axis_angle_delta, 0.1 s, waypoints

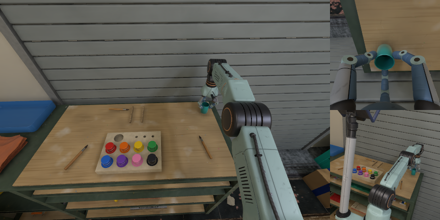R 672 -68 76, 3 0 -100, 52 85 2, 41, tips 0 -29 146, 24 14 146, -24 14 146. Base. Camera 63 206 622, 73 -3 -69, -5 -100 0

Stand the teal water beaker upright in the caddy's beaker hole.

position: -0.9 0.8 1.3; rotation: 0.00 0.66 0.75 0.7; gripper: 2.6; thumb: 0.0 0.7 -0.2; index: -1.1 -0.6 -0.4; middle: 1.0 -0.6 -0.4
base: 0.0 0.0 0.0
